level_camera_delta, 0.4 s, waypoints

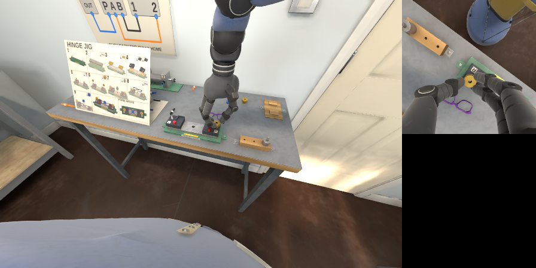R 61 343 376, 0 100 -1, -96 0 -28, 17, tips 0 -20 176, 15 19 177, -15 18 178. Base. Camera 426, 0 75 66, 100 0 0

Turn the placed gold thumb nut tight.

R500501497500587500485t500505498i500498499m500498500 B500500500
